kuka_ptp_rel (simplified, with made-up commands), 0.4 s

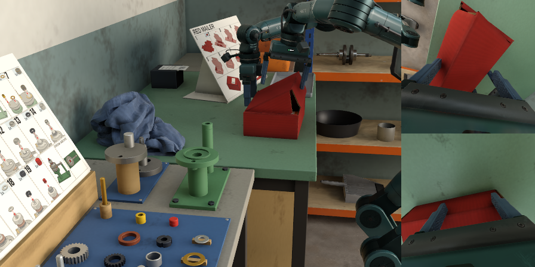R joints 102 -1 -115 44 -62 83 43, 588 -26 70, -3 1 -100, -6 -100 0, 95. L joints 117 22 -108 95 106 -77 -8, 480 53 146, 17 -2 -99, 96 22 16, 110. Torso joints 284. Base. Camera 397 1533 523, 21 -91 -34, -98 -22 -3

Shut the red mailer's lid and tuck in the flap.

R: PTP_REL {A1 -0.02, A2 -0.02, A3 0.00, A4 -0.06, A5 0.00, A6 0.02, A7 -0.03}
L: PTP_REL {A1 -0.53, A2 -0.84, A3 0.37, A4 -2.83, A5 0.22, A6 -0.70, A7 -1.81}
